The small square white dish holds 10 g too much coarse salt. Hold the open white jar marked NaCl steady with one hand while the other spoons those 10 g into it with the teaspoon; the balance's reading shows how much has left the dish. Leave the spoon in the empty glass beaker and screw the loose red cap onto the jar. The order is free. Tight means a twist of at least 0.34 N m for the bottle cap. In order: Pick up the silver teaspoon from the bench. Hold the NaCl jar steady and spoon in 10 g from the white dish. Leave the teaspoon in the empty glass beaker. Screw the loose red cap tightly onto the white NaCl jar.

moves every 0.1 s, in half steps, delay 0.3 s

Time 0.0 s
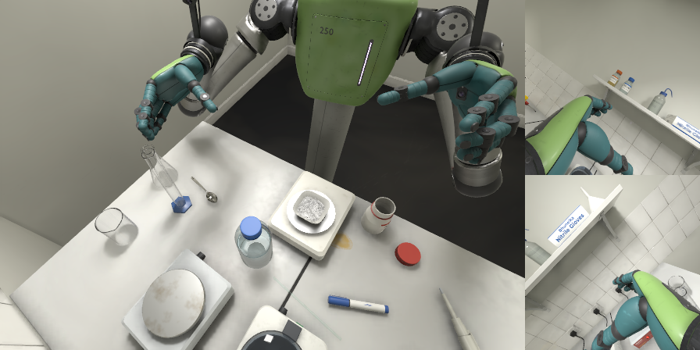C556 R458573329533517407406503467096t515488623i521606624m504606625r487607622l472604602e432636415 L541552303408507462467537587096t515512623i521394624m504394625r487393622l472396602e618633334

hold
Rm500498500
Ri498500500m500481499r500489501l500498501
Ri496500500m500456485r500458494l502476507
Ri495500500m502446462r502437467l506446496
Rm502461457r503451448l507440468
Ri498500500m502484471r502479458l505464455
Rl501490466
Rm500499494
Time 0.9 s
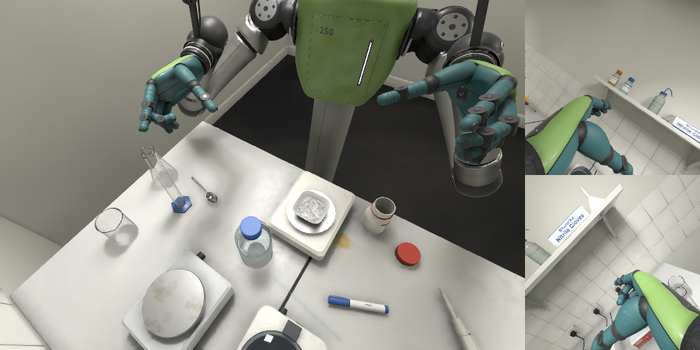C556 R458573329533517407406504467075t515488623i517605624m505552598r489548601l476560605e432636415 L541552303408507462467537587096t515512623i521394624m504394625r487393622l472396602e618633334

Rm500500495r500500498l500502495
Rr500500498l500501497
Rr500500498l501500498 Li501500500r500511501l500502501
Rr500500498 Li502500500m501500500r500542494l502524507
Lm502500500r502563467l506554496
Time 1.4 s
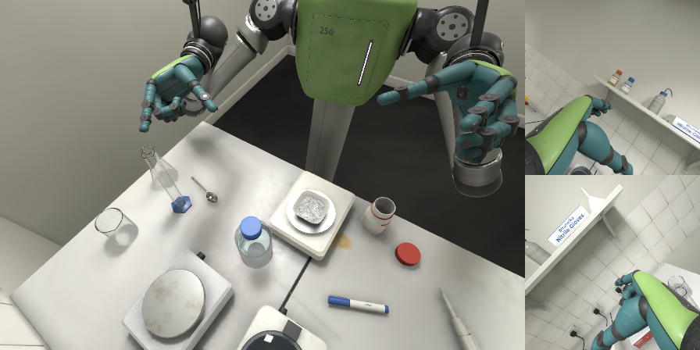C556 R458573329533517407406504467072t515488623i515606624m506544575r490539569l478539561e432636415 L541552303408507462467537587096t515512623i521394624m504394625r487393622l472396602e618633334

Lr503549448l507560468
Rr500501499 Li501500500r502521458l505536455
Ll501510466
hold
Li500502501r500499495l500499495
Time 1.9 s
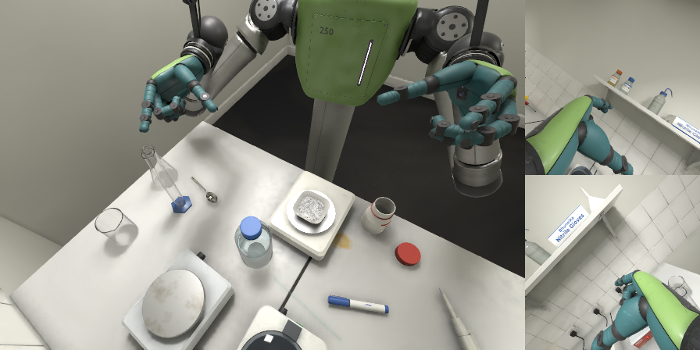C556 R458573329533517407406504467072t515488623i515606624m506544574r490539567l479539560e432636415 L541552303408507462467537587096t515512623i523394624m506394625r490460579l478460585e618633334

R502500499503498501500t500506502i500495502 L503508501502502499500t500495501i500505501m500505500l501499497
R505502497507494505500t500511502i500489502 L509520500503504496500i500505501
R512506493517490509500t500511501i500489501 L517540497505506493500t500496501m500505500
R519512489525488511500t500511500i500488500 L526562497510510490500t500494501i500502500m500501500l500500499
R525520484533486518500t500509499i500490499 L533582498514514488500t500499500i500500499m500501500
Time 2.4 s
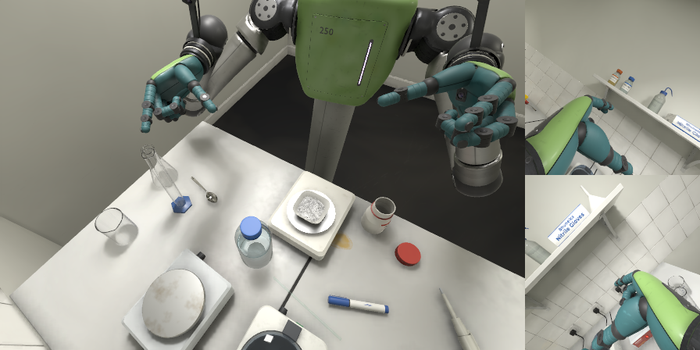C556 R458573329534518408406504466067t515491624i515602625m506544574r490540567l479539560e432635415 L542553303408508463468536588096t515509624i524399625m506397625r490460566l479461560e618634334

R534528479540486523500t500510500i500489500 L539600501515518485500i500499500e601532574
R539538476543488528500t500511500i500488500 L543610503515518482500i500499500
R540550473543490531500t500511500i500495500 L543612508515516482500
R534562470540492535500t500503500i500496500 L539610512515516482500
R529574466537494537500t500502500 L539610517514514483500
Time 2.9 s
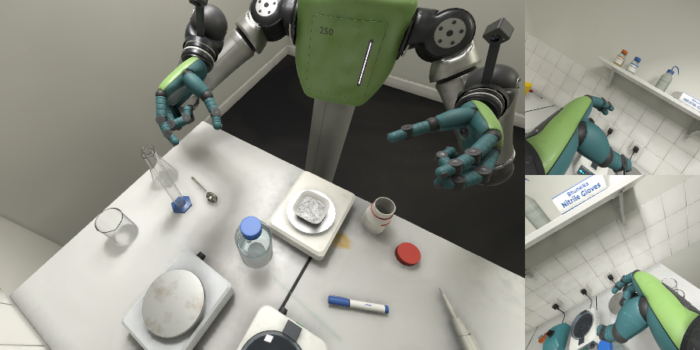C556 R465579325539549422410500456040t515508625i515583625m506544574r490540567l479539560e429626408 L550575303406522476483530594091t515506624i524399625m506400625r490460566l479461559e636642346

R521586468534494540500t500498500i500499500e508484477 L543610519515512485500
R511596475532492544500t501511498i501488498m500500498r500500498l500501499e503490489 L540610523515512485500
R498600488531492542500t500502500i500499500m500499500r500500499l500501500e498500501 L540608526514512483500
R487608498532492541500t500509499i500493499m500500499l500500499e496508509 L542608529514512483500
R476608511534490536500t499497501i499505501m500500501l500500501e489510522 L543606531514512483500
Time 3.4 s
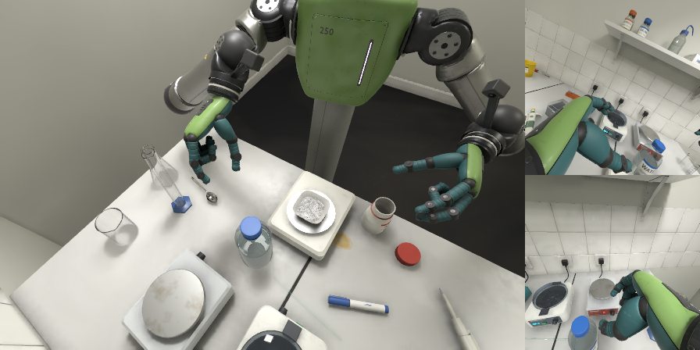C556 R472601318520583448416487447030t515515625i516577625m506544574r490540567l479539560e431618398 L561605308408539492499518598091t515506624i524400625m506400625r490460566l479461559e660644372

R465608524535488533500e482510533 L543608531512510484500
R455604534536488528500e478510542 L540600526511508487500e519488563
R450600542540488521500t500498500e477508545 L532586521510508490500
R449592549541492516500e480504541 L523568512507506492500
R451578555543498515500 L514546508503504494500
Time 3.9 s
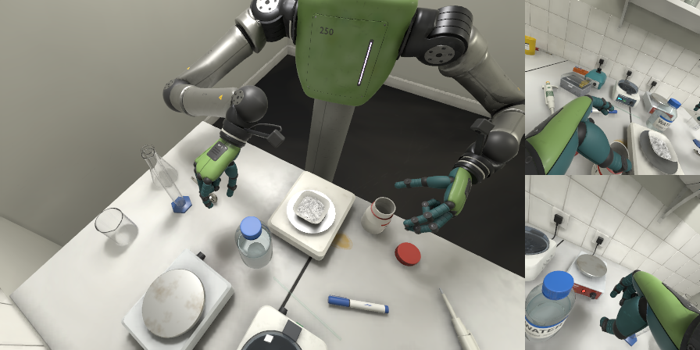C556 R465630321491597477428478434025t515519625i515575625m506543574r490540566l479539560e429619402 L573635317415552506511506599091t515506624i524400625m506400625r490460566l479461559e673638395

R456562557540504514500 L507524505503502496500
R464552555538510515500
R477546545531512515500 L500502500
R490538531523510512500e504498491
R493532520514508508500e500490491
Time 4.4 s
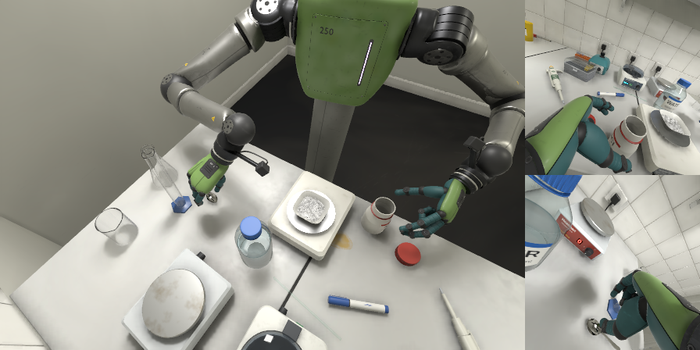C556 R452652337477596514432495427027t515517625i515576626m506543574r490540566l479539560e424621412 L578648320418556512515500599091t515506624i524400625m506400625r490460566l479461559e675637402

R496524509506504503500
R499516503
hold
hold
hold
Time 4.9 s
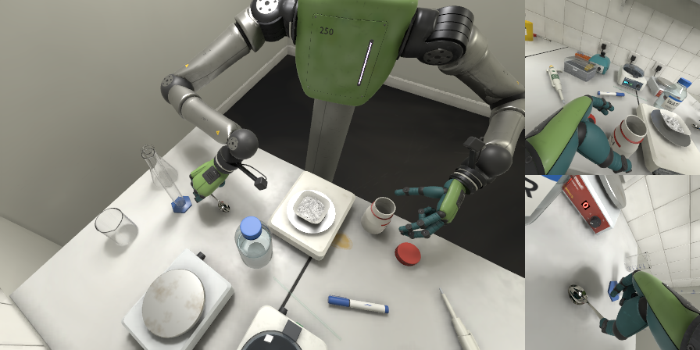C556 R449661344471591531427500431027t515517625i515576626m506543574r490540566l479539560e425621411 L578649319418556512515500599091t515506624i524400625m506400625r490460566l479461559e675637402

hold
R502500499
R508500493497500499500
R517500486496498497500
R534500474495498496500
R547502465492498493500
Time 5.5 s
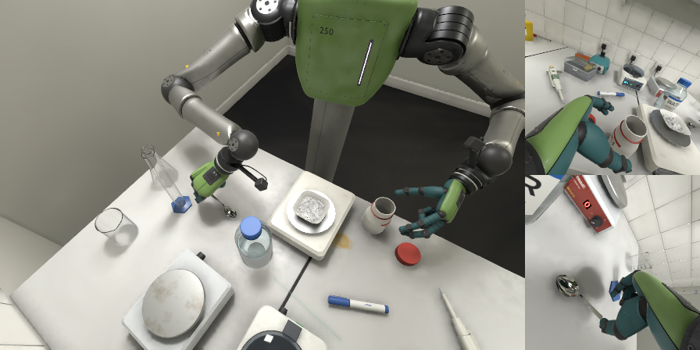C556 R449661344471591531428500431027t515517625i515576626m506543574r490540566l479539560e425621411 L578649319418556512515500599091t515506624i524400625m506400625r490460566l479461559e675637402

R551502460492496493500
R548502464492496493500
R539500471494498494500
R526500481495498496500
R513500490
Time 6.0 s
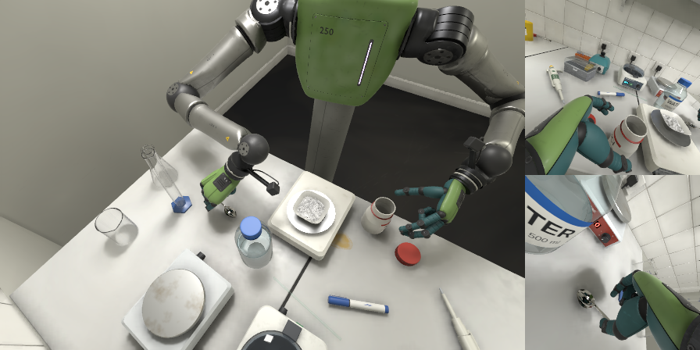C556 R459661336475593525429500430027t515517625i515576626m506543574r490540566l479539560e430624404 L578649319418556512515500599091t515506624i524400625m506400625r490460566l479461559e675637402

Re498494497
hold
hold
R500504500
R500508500
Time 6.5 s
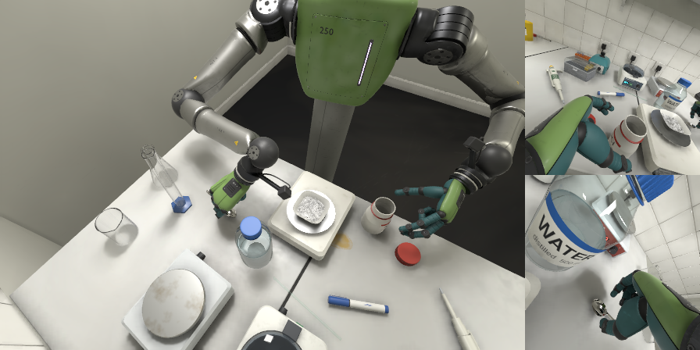C556 R465662331477595521430499429027t515517625i515576626m506543574r490540566l479539560e434625400 L578649319418556512515500599091t515506624i524400625m506400625r490460566l479461559e675637402

R500514500502498499500
R501520502
R501522502
R500522500499498498500
R500518500
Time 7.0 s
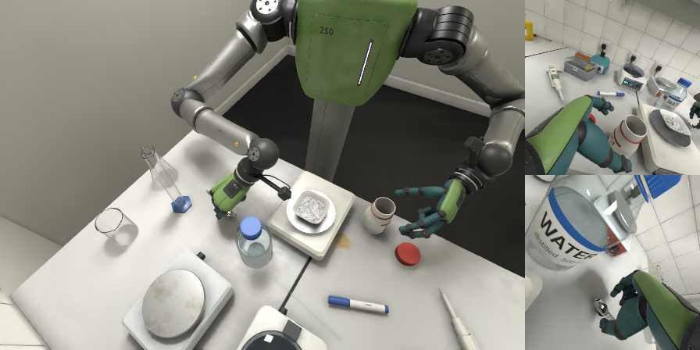C556 R465663331478595522430500428027t515517625i515576626m506543574r490540566l479539560e434625400 L578649319418556512515500599091t515506624i524400625m506400625r490460566l479461559e675637402

R500510500
R500504500
hold
hold
hold
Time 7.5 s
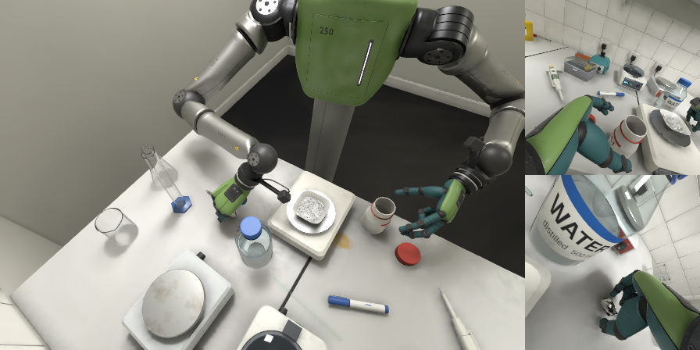C556 R465668331478595521431500427027t515517625i515576626m506543574r490540566l479539560e434627402 L578649319418556512515500599091t515506624i524400625m506400625r490460566l479461559e675637402

Rt500506500i500495500
hold
Rt500506500i500494500
Rt500505500i500494500
Rt500505500i500494500
Rt500505500i500494500
Rt500501500
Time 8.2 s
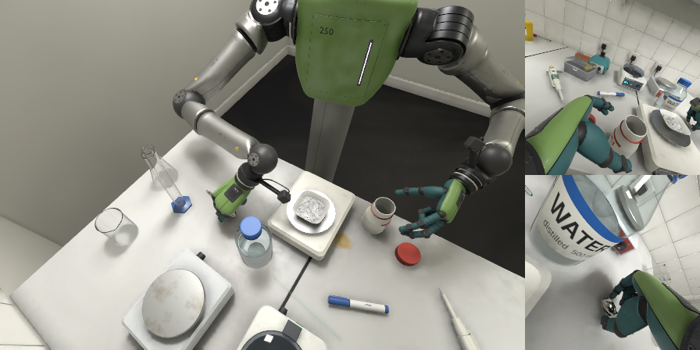C556 R465668332478595521431500427019t515523625i515571626m506543574r490540566l479539560e434627402 L578649319418556512515500599091t515506624i524400625m506400625r490460566l479461559e675637402

Rt500504499i500494499m500500499l500500499
Rt501506498i501493498m500500497r500500497l500500497
Rt501508498i501493498
Rt500507499m500500497r500500497l501500497
Rm500500497r500501498
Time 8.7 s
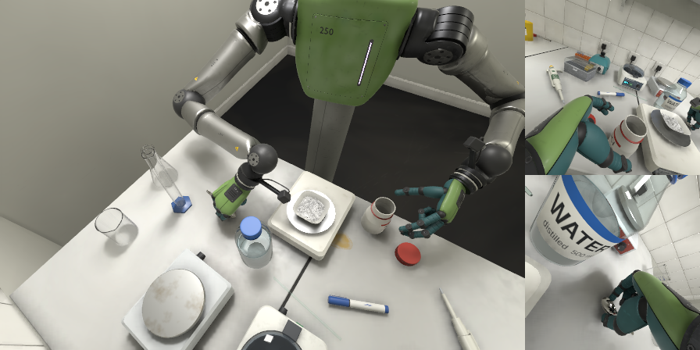C556 R465668331478595521431500427014t515526625i515566626m506543573r490540565l478540559e434627402 L578649319418556512515500599091t515506624i524400625m506400625r490460566l479461559e675637402

Rl500501498
Rm500500498r500501499
hold
R502500503500502500500
R506500510500506500500
R510500522501510502500
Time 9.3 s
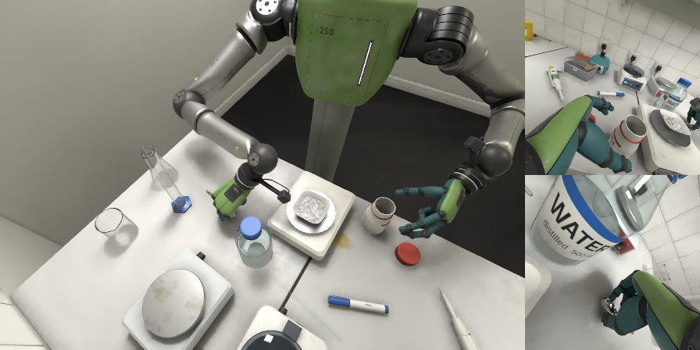C556 R465668332478595521431500427013t515527625i515566626m506544568r490541561l478541555e434627402 L578649319418556512515500599091t515506624i524400625m506400625r490460566l479461559e675637402

R512500534501516502500e498492497
R517500543500522500500e483446482
R519498554500526500500e474406466
R518498561500530500500e482400464
R519498563500532500500e493416467
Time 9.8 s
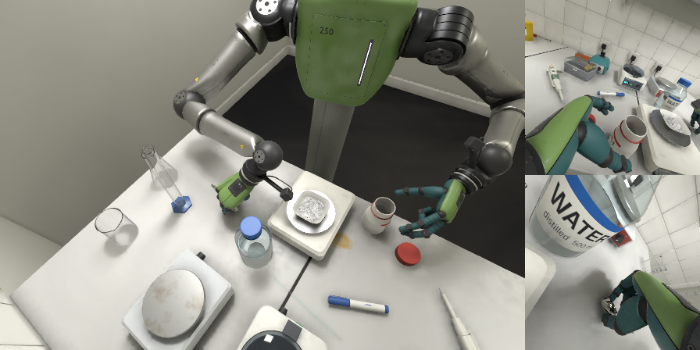C556 R468668337480595523425500434013t514527625i515566626m506544568r490541561l478541555e434627401 L578649319418556512515500599091t515506624i524400625m506400625r490460566l479461559e675637402

R519498563502532499500e502430471
R522498563502530499500r500500499e504444475
R522500563502530499500t502508498i501493498e509458479
R522500563502532499500m500500499r500501499l501500499e508468482
R522498563500532500500r500501499e508476486
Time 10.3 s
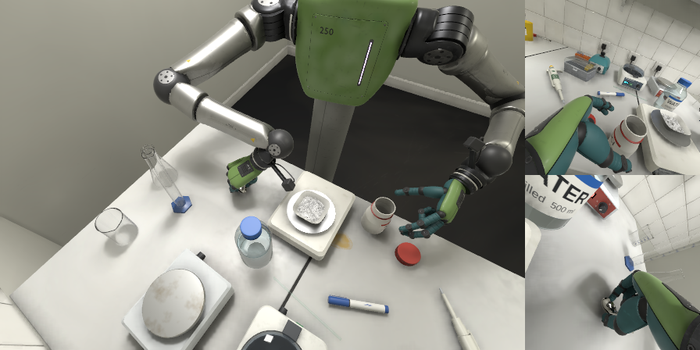C556 R473668354487595527410500457013t514527625i515566626m506544568r490541561l478541555e430605393 L578649319418556512515500599091t515506624i524400625m506400625r490460566l479461559e675637402

R524498562500530500500t500508498e508482489
R522500559502528499500e508482489
R519500551502524499500e508480489
R514500541502520499500e507482492
R511500528502514499500e505486493
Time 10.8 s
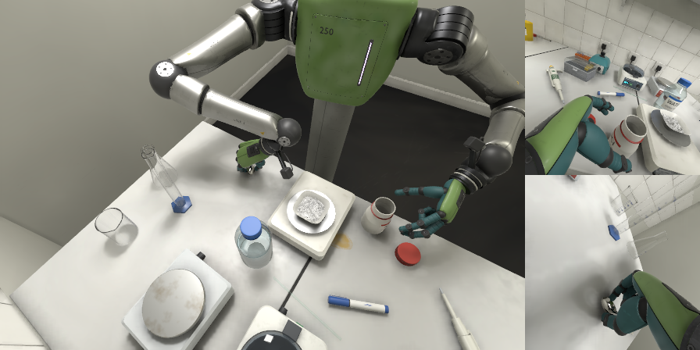C556 R479668371495595530401499484013t515527625i515566625m506544567r490542560l479541554e432597389 L578649319418556512515500599091t515506624i524400625m506400625r490460566l479461559e675637402

R506500515502508499500e504492495
Rt501506499i501494499
hold
Ri500494499
Rm500500501r500500501l500500501
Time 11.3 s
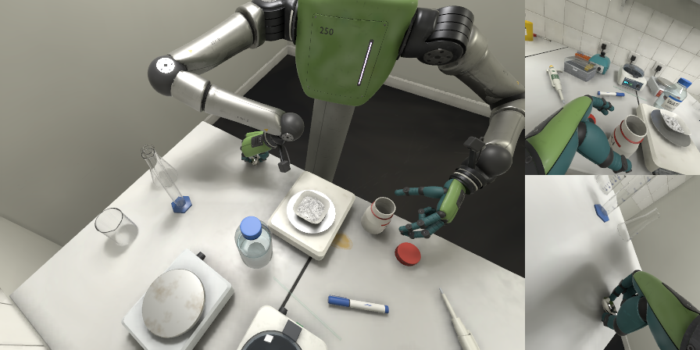C556 R482668380499595531400500498013t515527625i515566625m506544567r490542560l479541554e433593387 L578649319418556512515500599091t515506624i524400625m506400625r490460566l479461559e675637402

Rt500503499i500497499
Rt499500500i501500500m500500499r500500499l500500499e504488495
Rt500499500i501501500m500500499r500500499l500500499
R500498500t500498500i500502500
Rt500498500i500502500
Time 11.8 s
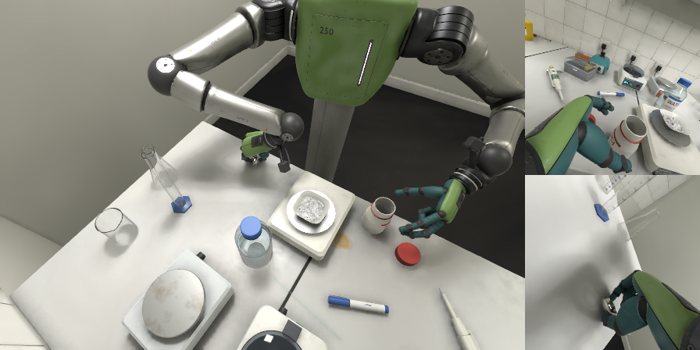C556 R482668380499595531400500498014t515527625i515567626m506543568r490542560l479541555e433593387 L578649319418556512515500599091t515506624i524400625m506400625r490460566l479461559e675637402

Rt500497500i500503500
Rt500496500i500503500m500500504r500500502l500500502
Rt500497500m500500505r500498503l500500503
Rm500500505r500498503
Rm500500504r500499503
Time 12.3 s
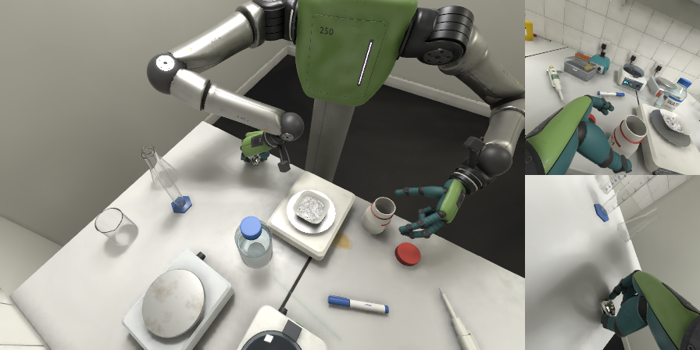C556 R482668380499595531400500498019t515523625i516570626m506543567r490541559l478541554e434591387 L578649319418556512515500599091t515506624i524400625m506400625r490460566l479461559e675637402

R500498500l500500502
R500494500r500500502
R504484500501500497500
R511474496501498493500r500501502l501499502
R523462492501492481500
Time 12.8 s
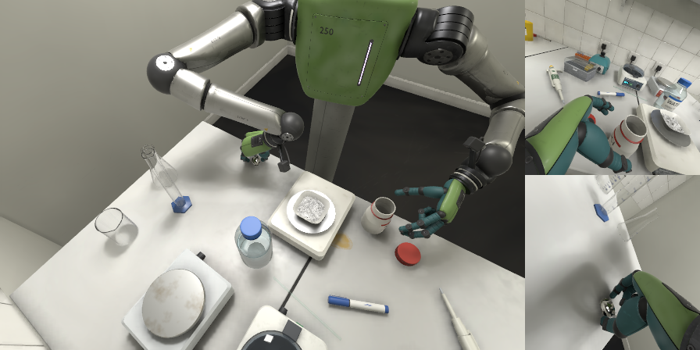C556 R482668380499595531400500498021t515521625i515572626m506543574r491540564l478541558e434591387 L578649319418556512515500599091t515506624i524400625m506400625r490460566l479461559e675637402

R534454488501488469500
R549452484500486459500
R558452481500486447500e471480534
R560454480498486439500
R555460480495486438500
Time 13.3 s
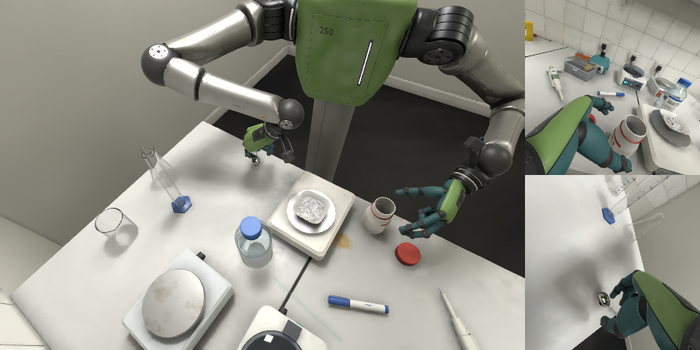C556 R489658378513594532402517491022t515521625i515572626m506543574r491541566l479540560e431587389 L578649319418556512515500599091t515506624i524400625m506400625r490460566l479461559e675637402

R553470484493488438500
R550478491493490438500
R545488498491488439500
R541498504488488438500
R540508514486488439500
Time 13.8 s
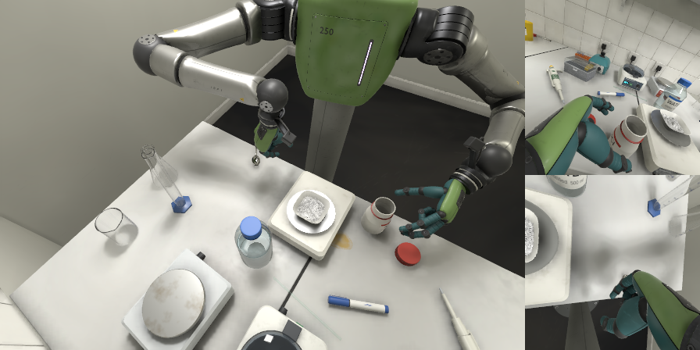C556 R506647373557576533427565478022t515521625i515572626m506543574r491541566l479540560e423587401 L578649319418556512515500599091t515506624i524400625m506400625r490460566l479461559e675637402

R539516524483486441500
R539522533477486442500e480548582
R536526540470488446500
R534528545465492451500
R532530549460496454500
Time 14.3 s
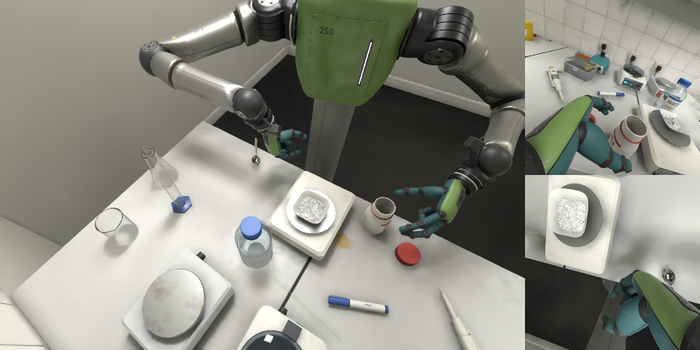C556 R519646376585540535475588461022t515521625i515572626m506543574r491541566l479540560e415600419 L578649319418556512515500599091t515506624i524400625m506400625r490460566l479461559e675637402

R527534549453502462500
R523538549448510469500
R515538542452516479500
R506536531457518489500
R501534527460518495500
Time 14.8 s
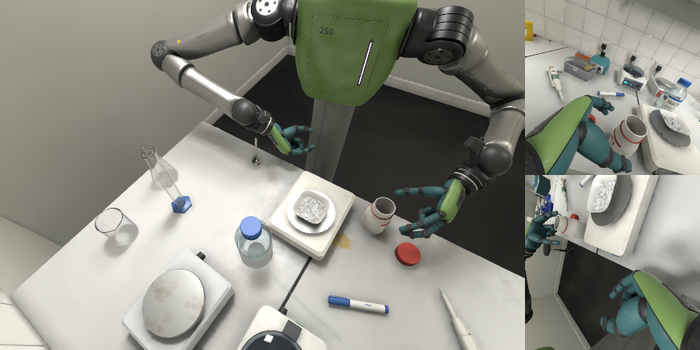C556 R527653387595515529511570429022t515521625i515572626m506543574r491541566l479540560e413611441 L578649319418556512515500599091t515506624i524400625m506400625r490460566l479461559e675637402

R501528522467516498500
R497522515476514502500
R494520510481514504500
R494520506483512503500
R495520507483512503500
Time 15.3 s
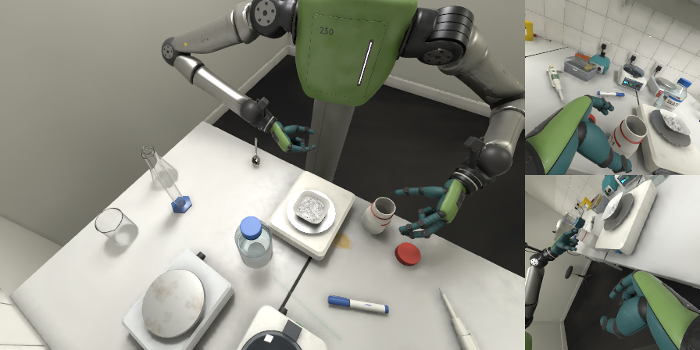C556 R529661394599515509502538408022t515521625i515572626m506543574r491541566l479540560e416617457 L578649319418556512515500599091t515506624i524400625m506400625r490460566l479461559e675637402

R493520508482512505500
R491526512477516508500
R488530511472520511500
R486532512470522512500
R481536515465524515500
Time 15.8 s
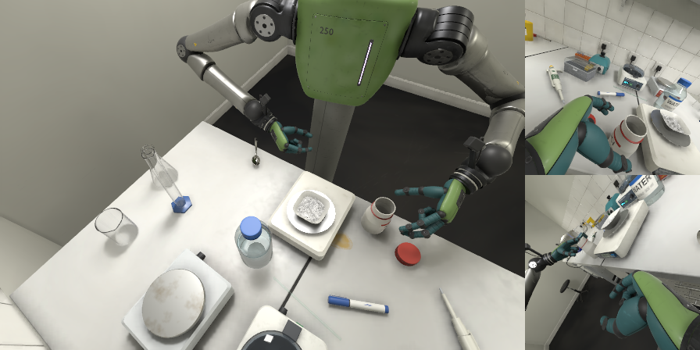C556 R527666395598519494490521403022t515521625i515572626m506543574r491541566l479540560e423624474 L578649320418556512515500599091t515506624i524400625m506400625r490460566l479461559e675637402

R475542521457528522500
R472540525454530524500
R470536528452530525500
R467528528451530527500
R464524529454528528500
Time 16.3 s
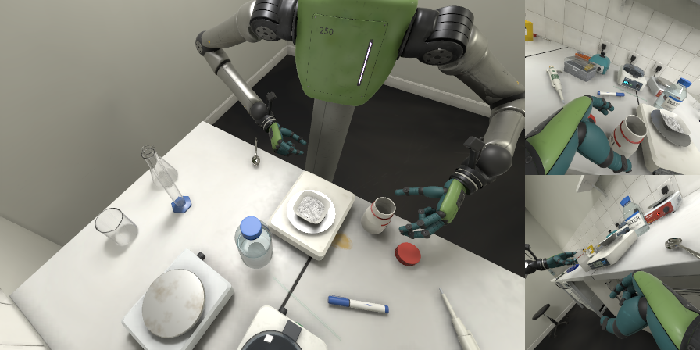C556 R521676398589528464467484407022t515521625i515572626m506543574r491541566l479540560e436630492 L578649319418556512515500599091t515506624i524400625m506400625r490460566l479461559e675637402

R460518531456528532500e532512521
R455512530457530533500e530512517
R452506529460532534500
R449502528462532535500
R447496528466534537500
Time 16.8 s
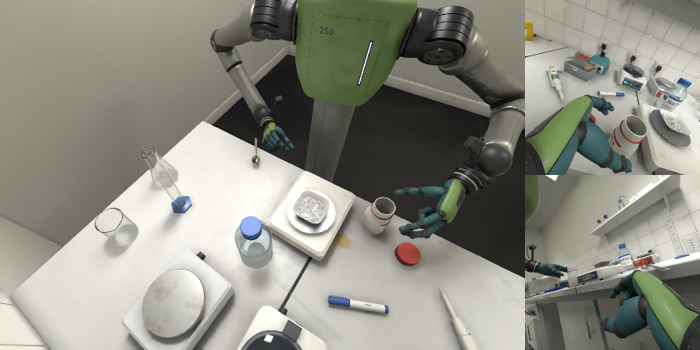C556 R510683405566527430456438435022t515521625i515572626m506543574r491541566l479540560e448633502 L578649319418556512515500599091t515506624i524400625m506400625r490460566l479461559e675637402

R445488524467534539500
R446478523469534543500
R449470519473536542500
R453466515477534540500
R462466510480528534500
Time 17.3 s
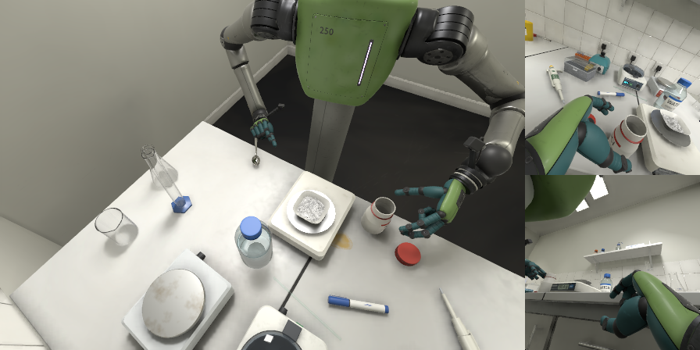C556 R494681412532517407471408473022t515521625i515572626m506543574r491541566l479540560e457634509 L578649319418556512515500599091t515506624i524400625m506400625r490460566l479461559e675637402

R473472506487522526500
R484480504493514516500
R491488500496508509500
hold
hold
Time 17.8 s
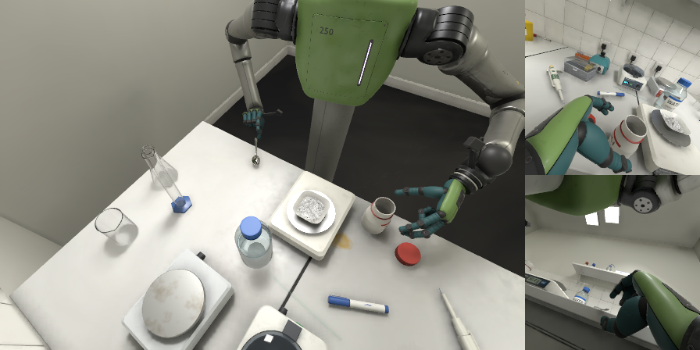C556 R483672415503507400498400493022t515521625i515572626m506543574r491541566l479540560e463631514 L578649319418556512515500599091t515506624i524400625m506400625r490460566l479461559e675637402

R500500496t500503500i499497500 L496504500t500497500i500502500m500502500
R499500489499498498500t500506500i499494500 L492508502t500495500i500505500m500505500
R496500481t500506500i500493500 L483512503t500498500i500501500m500501500
R495500475500498500500t500506500i501493500 L477516504t500488501i500505501m500506500r500500499l500500499
R495500471500498500500t500505500 L471520505t500499500i500501500m501502500r500500501l500500501
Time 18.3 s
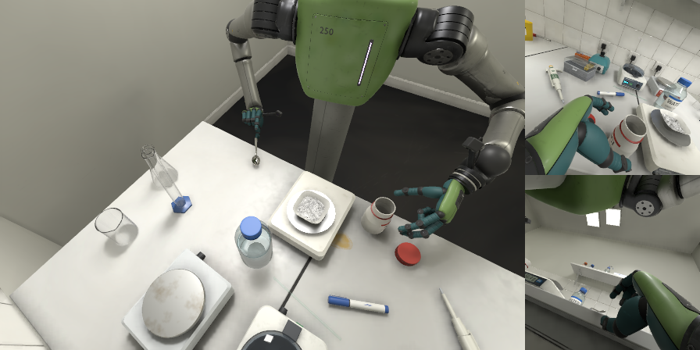C556 R482671415500505400500400495019t515523625i515571626m506543574r491541566l479540560e463630515 L577649320418556512515500599088t515504624i524402625m506401625r490460566l479461559e675637402

R496500468t500504499i500494499r499500499l500500499 L471524505r500500501l500500501
R500500470t500502500i500499500r499500500l500499500 L472522504m500499500
R500500472 L474520503
R500500479i500501500 L481514504
R501500486 L488508502
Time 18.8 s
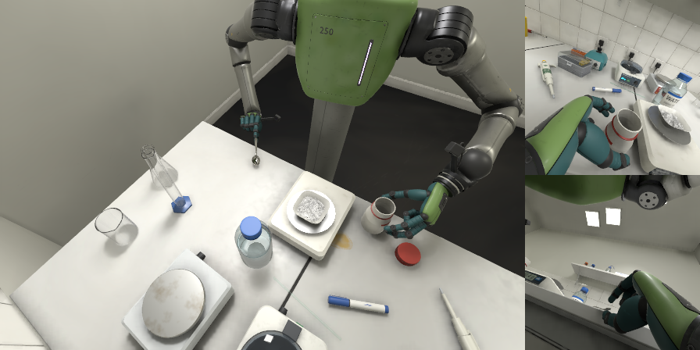C556 R481671407502505400500400495006t515531624i516561625m506543574r490540566l479540560e462634512 L570655321418556512515500599080t515500624i524405626m507405625r490460566l478461560e672642401

R502500495 L494504501
L498502501
hold
hold
Rt500504500i500497500 Lt500497500i500502500m500503500
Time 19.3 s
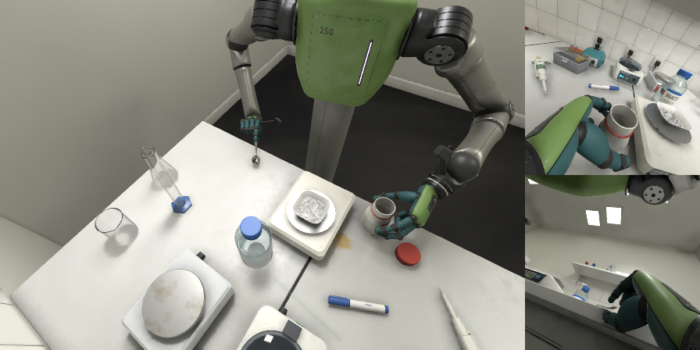C556 R481671403502505400500400495006t515531625i516562625m506543574r490540566l479539560e463637510 L567657321418556512515500599081t515501624i524405625m506405625r490460566l478461560e668646401

Rt500506500i500495500 Lt500494500i500505500m500505500
Rt500506500 Lm500505500
Rt500506500i501495500 Lt500495500i500505500m500505500
Rt500506500i501495500 Lt500495500i500505500m500505500
Rt500506500i501495500 Lt500495500i500505500m500505500
Rt500504499i500497499 Lt500495500i500505500m500505500
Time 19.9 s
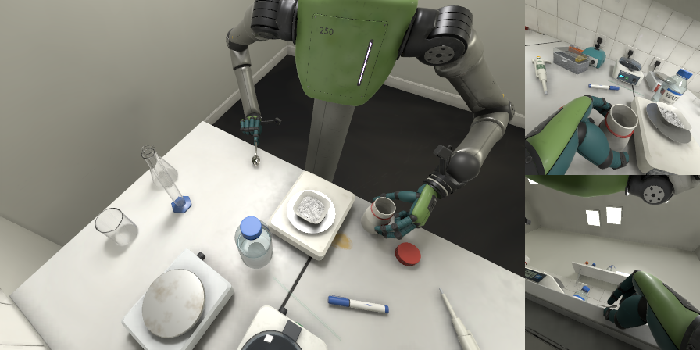C556 R481671403502505400500400495000t515537625i516557626m506543574r490540566l479539560e463637510 L567657321418556512515500599071t515496624i524410625m506410625r490460566l478461560e668646401

Rt500508497i501492497m500500498r500500498l500501498 Lt500495500i500505500m500505500
Rt501512495i502488495m500500497r500500497l501500497 Lt499500500i500505500m501500500
Rm500500497l501500497 Lt500501500i500505500m500499500
Rt501513495i502488495m500500497r500500497l501500497 Lt500499500i501500500m500501500
Rm500500497r500500497 Lt500493500i500501500m500504500r500500499l501500499
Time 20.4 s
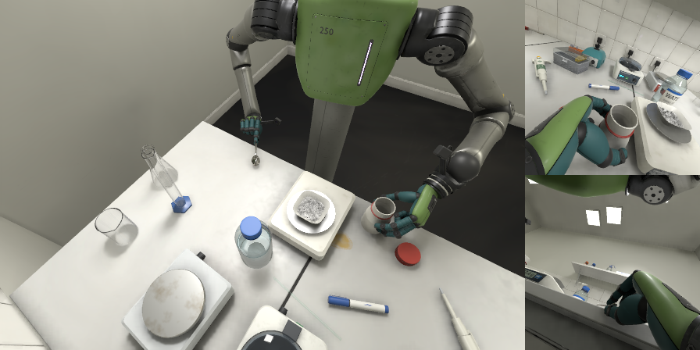C556 R481671403502505400500400495000t515540625i516554626m506543573r490540565l479539559e463637510 L567657321418556512515500599059t515490624i523418625m506415625r490460566l478461560e668646401

Rm500500497r500500497l500500498 Lt500488499i499503499m500506499r500500497l501500497
Ri502488496m500500497r500500497l500500498 Lt500487499i499505499m500506499
Lr500500497l501500497
Rm500500497r500501497l500501498 Lt500488499i500506500m500507499r500500497l501500497
Lr500500497
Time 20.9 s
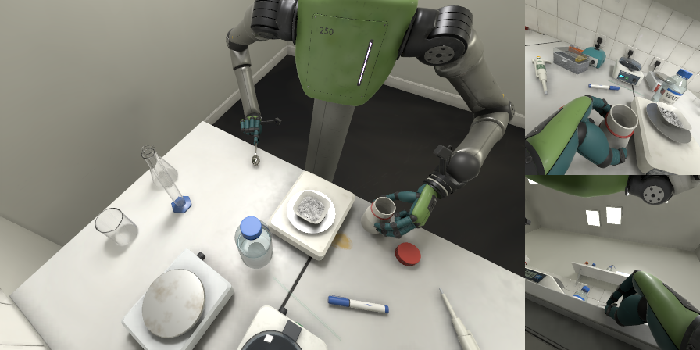C556 R481671403502505400500400495000t515541624i516554625m506544568r490540560l479539555e463637510 L567657321418556512515500599057t515489624i524419625m506416625r490460564l479461558e668646401

Lr500500497l500500498
Rm500501498r500501499l500501499
Lr500499497l500500498
R500494500
R500484500t502512496r500501499l500501499
R499472498500498500500 Lr500499498l500499499
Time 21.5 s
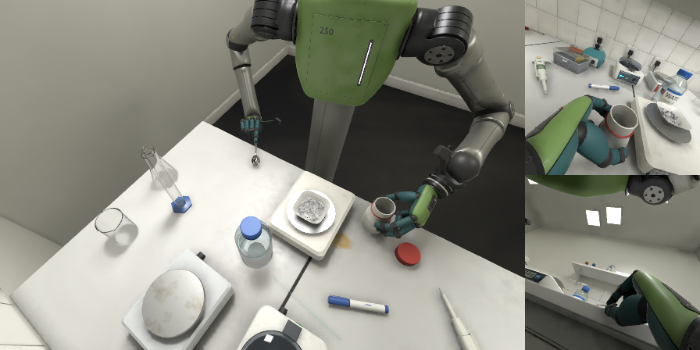C556 R481671403502505400500400495000t515541624i516554626m507544564r490541557l478541552e463637510 L567657321418556512515500599057t515489624i524419625m506416625r490460560l479461554e668646401

R502462495
R507450484502494499500
R514444472502488499500e465476494 Lt501487499r499499499l500499499
R522440453503482501500e455486482
R532440439505476502500
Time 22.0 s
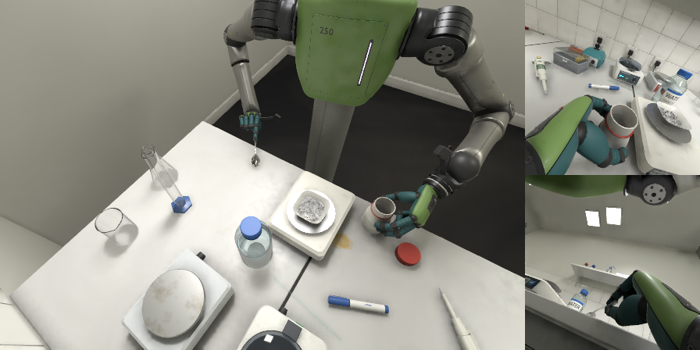C556 R481664402503505400500400495000t515541624i516554626m507545563r490542556l478542551e461633511 L567657321418556512515500599057t515489624i524419625m506416625r490458557l478460552e668646401

R538438428505472502500
R540440425505468502500
R547438423508466502500
R550436426511466503500
R552434425513464507500
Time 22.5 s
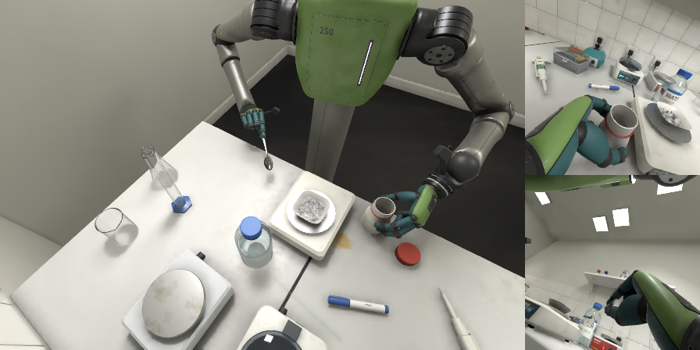C556 R490648387524510403502400491000t515541624i516554626m507545563r490542556l478542551e450631506 L567657321418556512515500599057t516489624i524419625m506416625r490458556l478459551e668646401

R550438426515464510500
R548444430518466511500
R546450435518470511500e456510396
R539458444518474513500e462502400
R533468452517480514500e463490406
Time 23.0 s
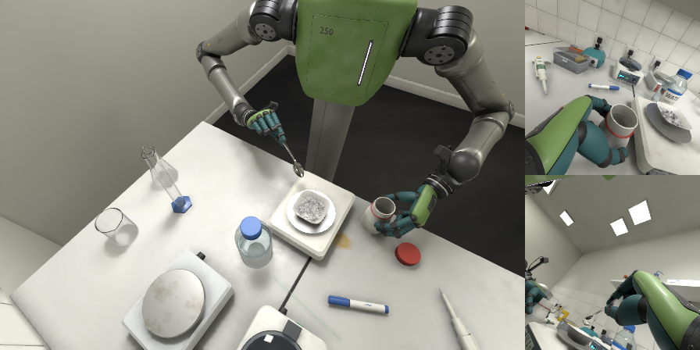C556 R505632368553522418512403481000t515541624i516554626m507545563r490542556l478542551e436636486 L567657321418556512515500599057t516489624i524419625m506416625r490458556l478459551e668646401

R531474457515484515500
R530478460512484514500
R522482465512486514500
R512484468512488514500
R510484469512490514500
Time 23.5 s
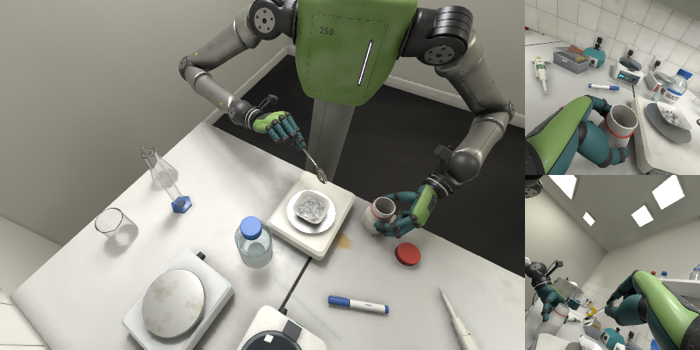C556 R516623355564541435529409471000t515541624i516554626m507545563r490542556l478542551e425634459 L567657321418556512515500599057t516489624i524419625m506416625r490458556l478459551e668646401

R508484470514490513500
R496486472514492513500
R480488472514494513500
R471488473516494512500e484396468
R463492475516494512500e489400481
